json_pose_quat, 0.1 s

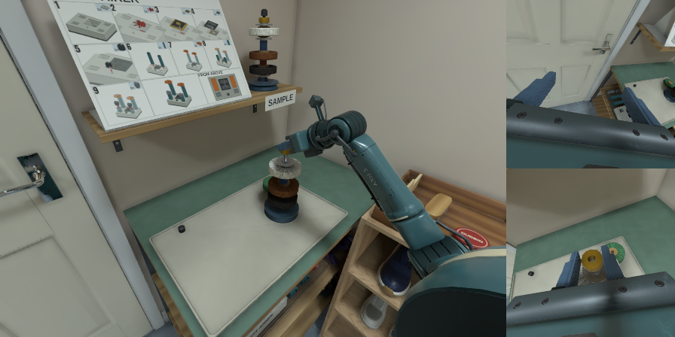R 588 -391 262, 84 9 -54, 11 -99 0, 35. L 354 430 428, 86 -16 -48, -16 -99 5, 110. Base. Head -27 32. Camera 109 -40 552, 76 -38 -53, -45 -89 0
{"right": {"position": [0.588, -0.391, 0.262], "rotation": [0.025, -0.876, -0.050, -0.479], "gripper": 0.035}, "left": {"position": [0.354, 0.430, 0.428], "rotation": [0.063, 0.857, -0.053, 0.508], "gripper": 0.110}, "base": [0.000, 0.000, 0.000], "head": [-0.464, 0.563]}

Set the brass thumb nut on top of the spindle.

{"right": {"position": [0.588, -0.391, 0.257], "rotation": [0.025, -0.877, -0.050, -0.478], "gripper": 0.000}, "left": {"position": [0.355, 0.430, 0.428]}}
